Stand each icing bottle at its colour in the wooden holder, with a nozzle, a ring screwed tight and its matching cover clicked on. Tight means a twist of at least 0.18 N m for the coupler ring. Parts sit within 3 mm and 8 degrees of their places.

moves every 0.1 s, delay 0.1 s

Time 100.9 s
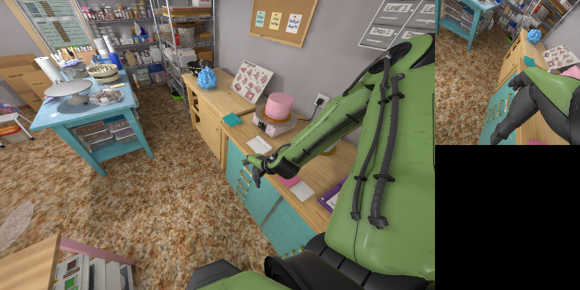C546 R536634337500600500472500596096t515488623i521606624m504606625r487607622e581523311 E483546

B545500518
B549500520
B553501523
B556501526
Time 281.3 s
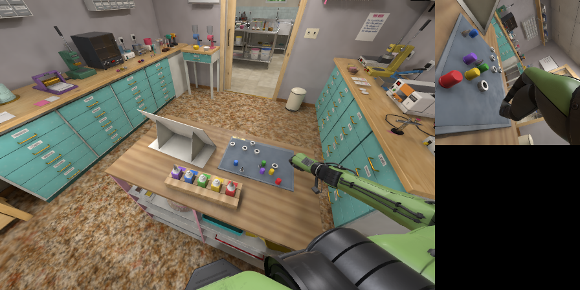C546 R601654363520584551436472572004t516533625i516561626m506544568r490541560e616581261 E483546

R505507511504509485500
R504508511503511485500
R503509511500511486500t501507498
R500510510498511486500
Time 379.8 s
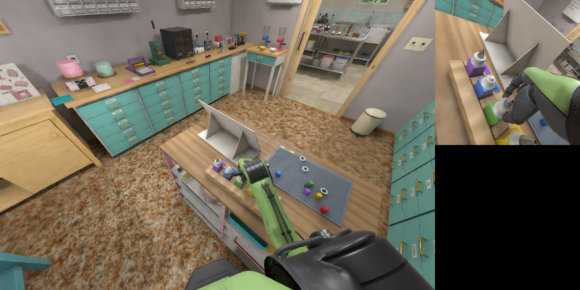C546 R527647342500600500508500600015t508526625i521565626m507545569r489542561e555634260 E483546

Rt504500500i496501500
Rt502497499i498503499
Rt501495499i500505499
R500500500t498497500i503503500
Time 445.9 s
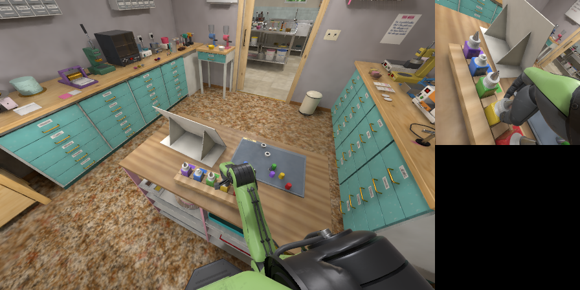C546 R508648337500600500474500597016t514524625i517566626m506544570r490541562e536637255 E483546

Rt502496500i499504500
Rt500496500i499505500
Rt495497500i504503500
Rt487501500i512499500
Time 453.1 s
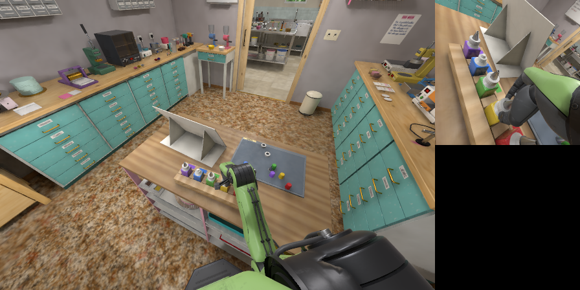C546 R508648337500600500475500597017t515524624i515568625m507544566r490541560e536637255 E483546

Rt493496500i506504500m500500503
Rt486501500i513499500m500500503r500499502
Rt483507500i517493500r500499502
Rt487509500i513491500m500500502
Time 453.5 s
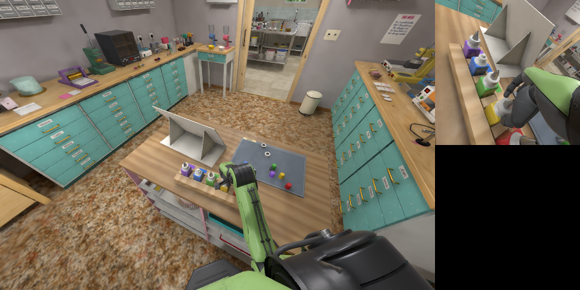C546 R508648337500600500475500597021t505521624i525571625m507544570r490541563e536637255 E483546

Rt496510500i505491499r500500502
Rt504512500i496489498
Rt509513499i492487497m500500501
Rt511508500i494491498
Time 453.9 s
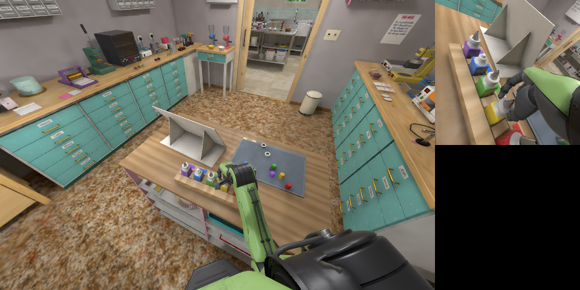C546 R508648337500600500475500597005t498532624i532560625m507544572r490540565e536637255 E483546

Rt511506500i495492498
Rt511506499i494493497m500500501r500500501
Rt512506499i493493497
Rt513506498i491493496
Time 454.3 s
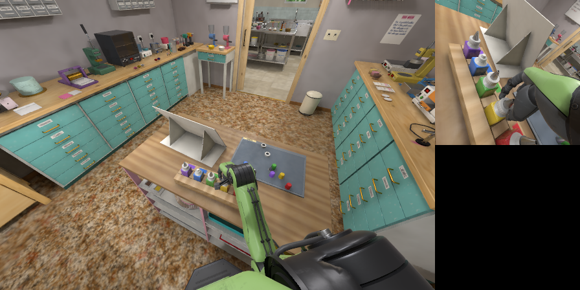C546 R508648337500600500474500597006t500531624i529561625m506544572r490540565e536637255 E483546

Rt515507498i492493497
Rt516507498i492492497
Rt517509498i493491497
Rt515510498i494490497
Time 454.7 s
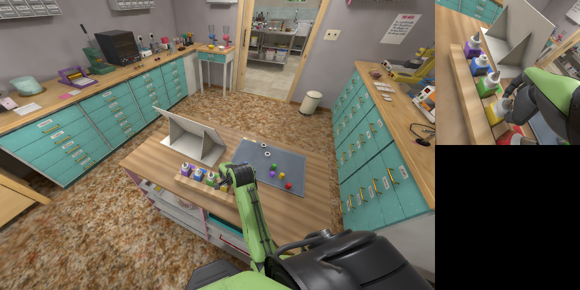C546 R507648337500600500474500597012t504528623i521564625m506544573r490540566e535637255 E483546

Rt511496501i495503500
Rt509493501i497506500
Rt507492501i499507500
Rt499496500i504505500
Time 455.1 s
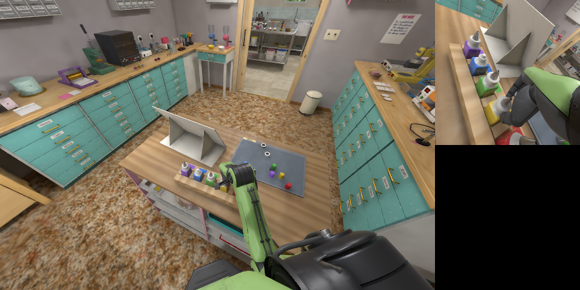C546 R508648337500600500474500597019t513523624i515569625m507544573r490540566e535637255 E483546

Rt490500500i511500500
Rt484505500i516495500
Rt484508500i515491500
Rt491509500i508491500
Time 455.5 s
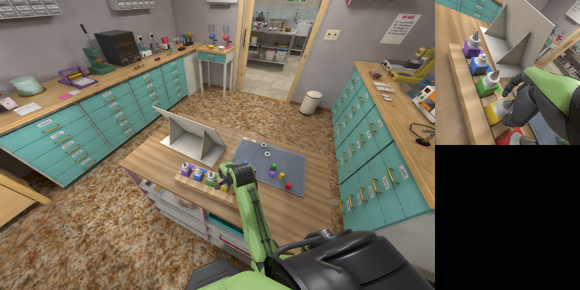C546 R508648337500600500475500597019t502523624i528569625m507544573r490540566e536637255 E483546

Rt501511500i499489499
Rt508513499i493488497
Rt510512499i492488497
Rt510507500i494492498
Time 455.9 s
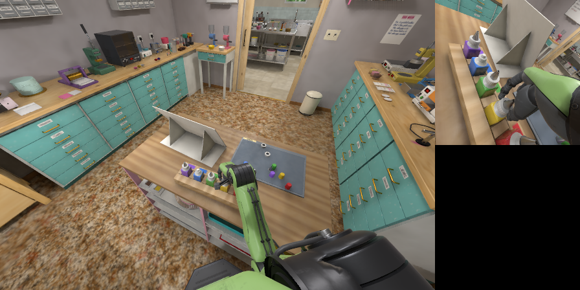C546 R508648337500600500475500597004t498532624i531559625m507544573r490540566e536637255 E483546

Rt511506499i494493497
Rt512506499i494493497
Rt513506498i493493496
Rt514507498i492493496
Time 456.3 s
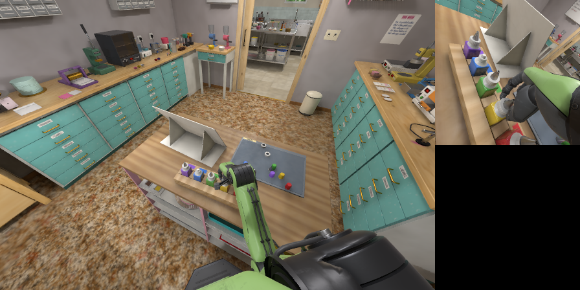C546 R508648337500600500474500597007t500531623i528561625m507544573r490540566e536637255 E483546

Rt516507498i492492496
Rt517508498i493492497
Rt516509498i495491497
Rt515510498i496491497
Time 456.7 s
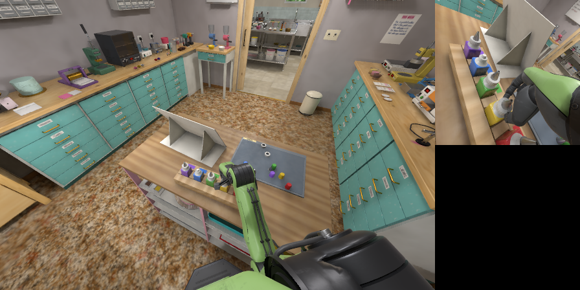C546 R508648337500600500474500597012t504528623i520565625m506544573r490540566e535637255 E483546

Rt511505500i498494499
Rt508496501i499503500
Rt507491502i499508501
hold
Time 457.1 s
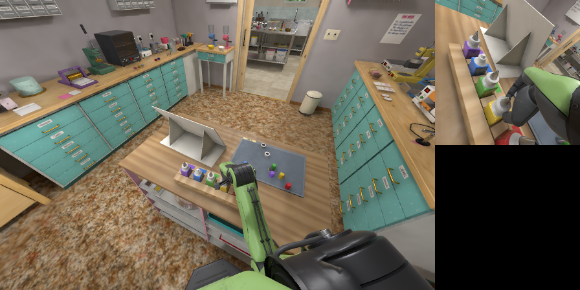C546 R508647337500600500474500597015t510526623i516567625m507544573r490540566e535637255 E483546

Rt503495500
hold
hold
hold
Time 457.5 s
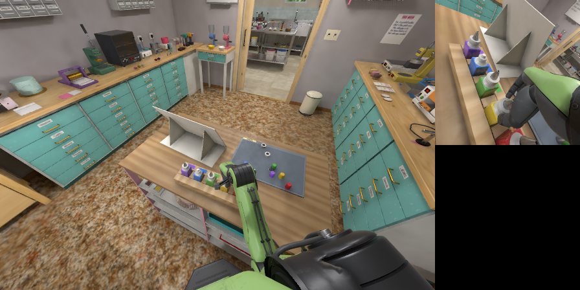C546 R508648337500600500475500597024t515519624i515573626m507544573r490540566e536637255 E483546

Rt500501501m500500501
Ri500501500
Rm500500502
R500492500t500496500i500505500
R500478500501500500500m499500501
R503468506501502500500
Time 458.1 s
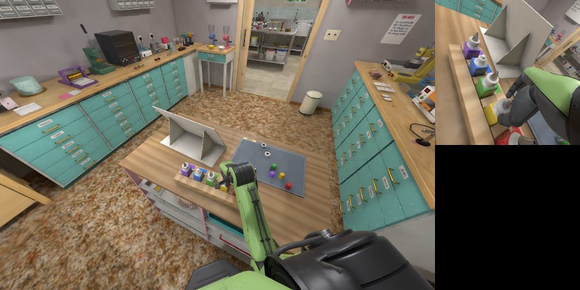C546 R508645337500600500475500597026t515518625i515576626m507544575r490540566e536637256 E483546

R508467515500506500500
R514476526500511500500
R520492536499514500500
R524507541499515500500
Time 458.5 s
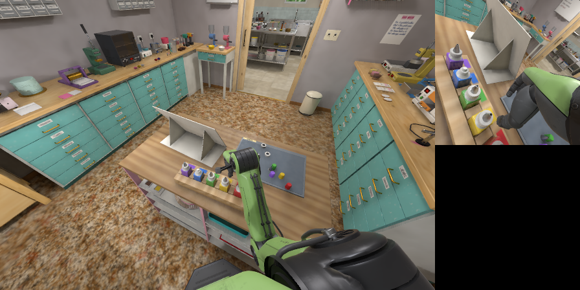C546 R512634345500600501486499599030t515516624i515578626m506544575r490540566e537635269 E483546

R525514542500515500500
R525517542501513500500
R525518542501512500500
R525519541501511500500
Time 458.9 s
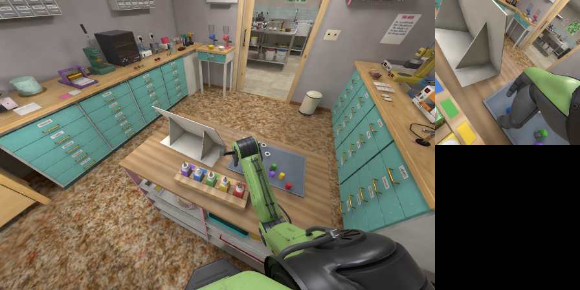C546 R523640362500600500506500600030t515516624i515578626m506544575r490540566e545631279 E483546

R525520541501510500500
R525519542501509500500
R525519542501508500500
R524519541501506500500
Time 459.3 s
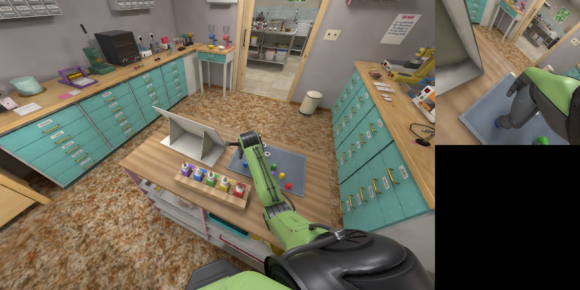C546 R533648380500600500521500598030t515516624i515578626m506544575r490540566e549625288 E483546

R525519541501505500500
R524518540501504500500
R522516536501503500500
R518514530501502500500
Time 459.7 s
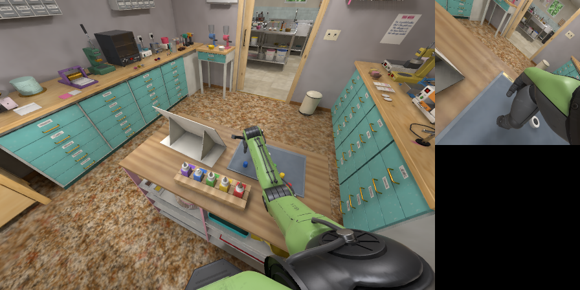C546 R543656397500600500528500596030t515516624i515578626m506544575r490540566e550618300 E483546

R515511524
R510507516
R505503507
hold
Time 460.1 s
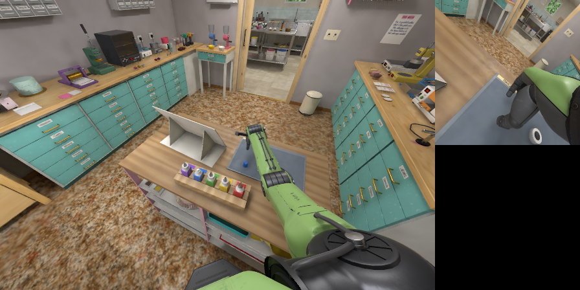C546 R548660406500600500530500595030t515516624i515578626m506544575r490540566e548610308 E483546

R500500499500500500500
R500500499
B500500495
B500500480
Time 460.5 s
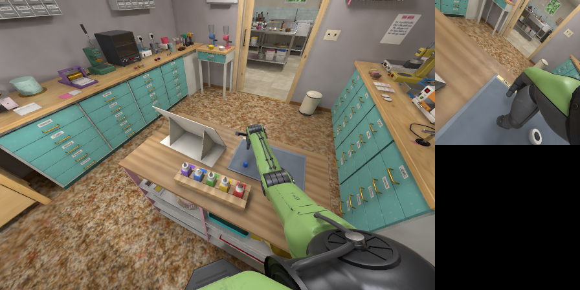C546 R549660406500600500530500595030t515516624i515578626m506544575r490540566e548609309 E483546

R501500499 B500500462
R502500499 B500500451
B500500451
R500500500 B500500461
